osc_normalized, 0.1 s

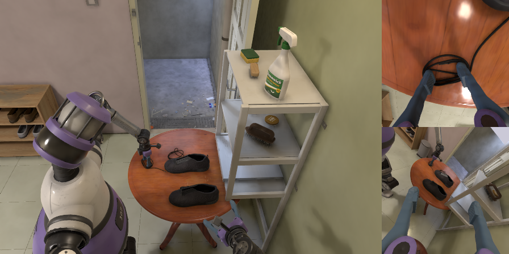R 535 -112 448, -16 89 -43, 87 33 36, 100. L 254 557 17, 0 0 -100, 37 -93 0, 46. Camera 347 -615 1322, 11 74 -66, 99 -14 2

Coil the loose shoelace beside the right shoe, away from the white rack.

[0.000, 0.000, 0.000, 0.000, 0.000, 0.000, -1.00, -0.037, -0.080, 0.000, 0.001, -0.001, -0.016, 0.08]
